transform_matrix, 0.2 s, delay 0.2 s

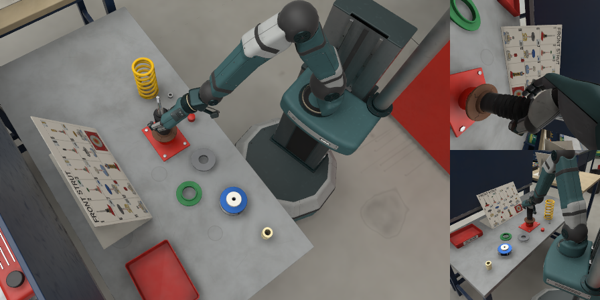R 447 -372 174, -2 -64 -77, 100 -2 0, 61, tips 15 9 124, 21 85 125, 4 86 125. Base. Camera 825 138 1372, -33 -21 -92, -64 77 6
matrix: 0.017 1.000 -0.018 0.447 0.767 -0.024 -0.641 -0.372 -0.641 -0.002 -0.767 0.174; gripper: 0.061; thumb: 0.015 0.009 0.124; index: 0.021 0.085 0.125; middle: 0.004 0.086 0.125
base: 0.000 0.000 0.000

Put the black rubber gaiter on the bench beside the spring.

matrix: 0.017 1.000 -0.018 0.448 0.767 -0.025 -0.641 -0.372 -0.642 -0.003 -0.767 0.174; gripper: 0.047; thumb: 0.015 0.016 0.124; index: 0.021 0.076 0.125; middle: 0.004 0.078 0.125
